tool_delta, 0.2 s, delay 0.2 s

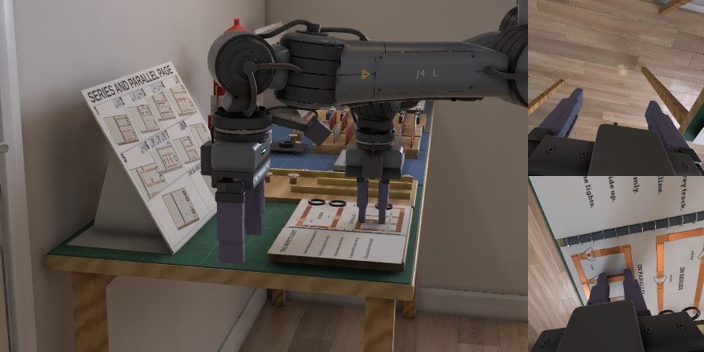R 193 432 1393, 0 100 0, -98 0 21, 24. L -25 319 936, 0 100 0, 20 0 98, 94. Base. Camera 466, 0 25 97, 100 0 0

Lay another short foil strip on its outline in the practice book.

R500500500500500500506
